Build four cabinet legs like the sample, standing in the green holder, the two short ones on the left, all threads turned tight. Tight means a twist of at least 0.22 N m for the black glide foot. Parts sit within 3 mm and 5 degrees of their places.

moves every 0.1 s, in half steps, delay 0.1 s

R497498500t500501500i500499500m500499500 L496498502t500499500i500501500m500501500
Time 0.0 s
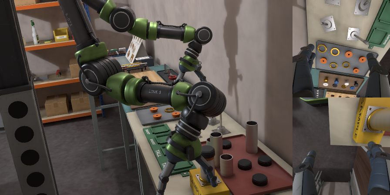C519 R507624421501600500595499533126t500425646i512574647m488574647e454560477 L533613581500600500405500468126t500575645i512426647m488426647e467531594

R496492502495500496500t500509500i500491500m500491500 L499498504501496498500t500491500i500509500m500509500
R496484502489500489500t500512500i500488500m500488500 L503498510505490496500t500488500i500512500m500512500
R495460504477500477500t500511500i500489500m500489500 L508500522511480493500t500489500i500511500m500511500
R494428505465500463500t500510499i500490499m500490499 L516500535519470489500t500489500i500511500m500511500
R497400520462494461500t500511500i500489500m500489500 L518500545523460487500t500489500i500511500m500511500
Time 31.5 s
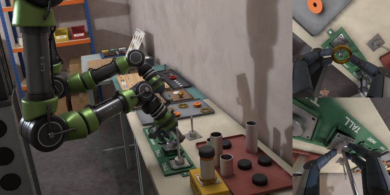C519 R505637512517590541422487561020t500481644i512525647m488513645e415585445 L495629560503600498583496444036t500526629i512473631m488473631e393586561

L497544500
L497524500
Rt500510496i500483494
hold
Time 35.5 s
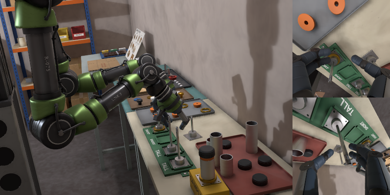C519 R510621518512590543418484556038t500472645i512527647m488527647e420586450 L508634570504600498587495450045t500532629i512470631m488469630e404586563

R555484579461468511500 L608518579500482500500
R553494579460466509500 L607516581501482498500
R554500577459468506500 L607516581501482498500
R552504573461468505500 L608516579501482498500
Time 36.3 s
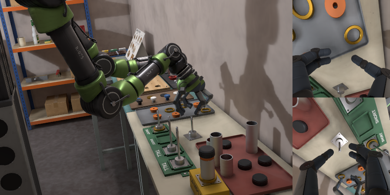C519 R526621539497600504405496531037t500472645i512527647m488527647e451580480 L543640595504600498594496467045t500532629i512470631m488469631e440573575

R507500511 L549504535501490498500
R502500504498498499500 L530502521
L517500511
hold
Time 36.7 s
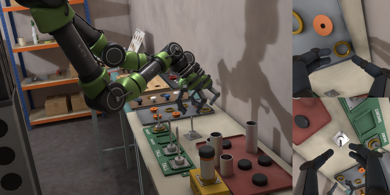C519 R527621542497600501404497528037t500472645i512527647m488527647e454579484 L551641602504600499596496472045t500532629i512470631m488469631e451565580

hold
hold
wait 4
L492498501500506503500
L484498505502512507500
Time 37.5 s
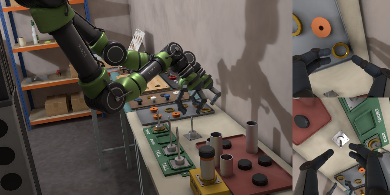C519 R527621542497600501404497528037t500472645i512527647m488527647e454578484 L552642602505600499596495473045t500532629i512470631m488469631e453563581

L473498512506522515500
L465498516508530519500
L463496515508530519500
L467500513508524516500
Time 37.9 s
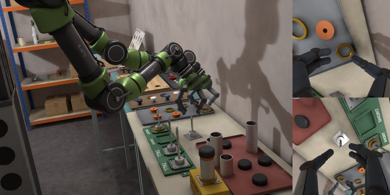C519 R527621542497600501404497528037t500472645i512527647m488527647e454578484 L549642604499600501593502463045t500532629i512470631m488469631e454562582

L479510507504514511500
L488522503
L494528501
L496526499
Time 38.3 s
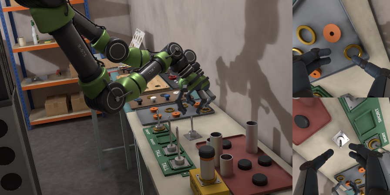C519 R527621542497600501404497528037t500472645i512527647m488527647e454578484 L545643605492600504588509454045t500532629i512470631m488469631e456560583

L498516499
L497508498
L487502500
L475500506
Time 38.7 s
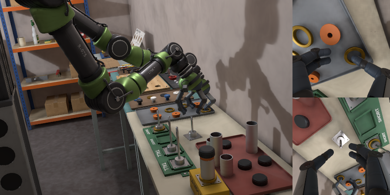C519 R527621542497600501404497528037t500472645i512527647m488527647e454578484 L545647606491600504588510454045t500532629i512470631m488469631e458558584

L467498510
L463498512
L463498512
L463498512
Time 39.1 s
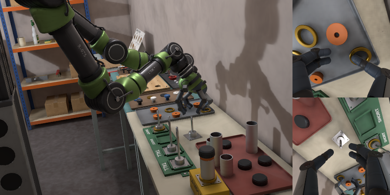C519 R527621542497600501404497528037t500472645i512527647m488527647e454578484 L541647607492600504588509454046t500532629i512470631m488469631e453562583

L473496509
L482490504
L493476499t500499501
L497466498
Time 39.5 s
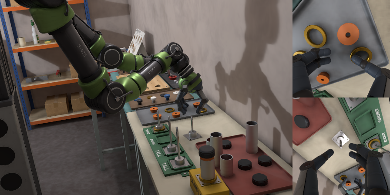C519 R527621542497600501404497528037t500472645i512527647m488527647e454578484 L537647609492600504588509454046t500532629i512470631m488469631e448566583

L498468499
hold
L497490498
Lt500500499
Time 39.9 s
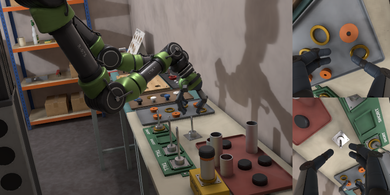C519 R527621542497600501404497528037t500472645i512527647m488527647e454578484 L536643609492600504588510454045t500531630i512470631m488469631e447568582

hold
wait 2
L508496493500496497500t500502500i500498500m500499500
L519494489498490493500
L536492480495480486500
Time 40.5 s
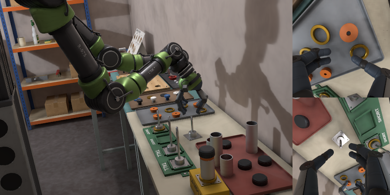C519 R527621542497600501404497528037t500472645i512527647m488527647e454578484 L537642608492600504589509455046t500532629i512469631m488469631e446568582

L548492474492474481500m500499500
L548494474492474481500
L540494478495478484500
L528494484497484488500
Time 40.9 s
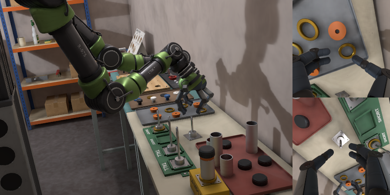C519 R527621542497600501404497528037t500472645i512527647m488527647e454578484 L544642605500600500594500466048t500533629i512468631m488468631e448567581

L516494489499490492500
L508496493
hold
hold
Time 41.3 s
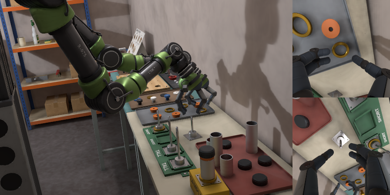C519 R527621542497600501404497528037t500472645i512527647m488527647e454578484 L547641603505600499596495472048t500533629i512468631m488468630e448567580

L498498499
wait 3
R498504496t500497500i500503500m500503500 L496506499500498500500
R498512496 L496514499
R498532496 L496518499
R498550496 L498516499
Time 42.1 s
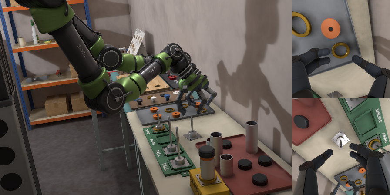C519 R527622542497600501404497528042t500470645i512529647m488529647e454579484 L547643604505600499596495473048t500533629i512468631m488468630e448567580

R498574496 L498516499
R500590497 L498518499
R498592499 L498518499
R498582499 L498516499
